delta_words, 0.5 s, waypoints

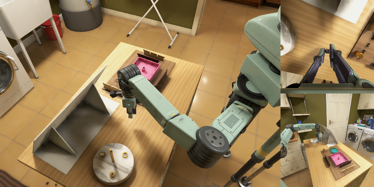R -39 775 539, 0 100 1, 14 0 99, 14. Base. Camera 861, 0 76 65, 100 0 0

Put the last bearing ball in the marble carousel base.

R left 17 down 2 near 138 tipaway 0 close 5 B500500500
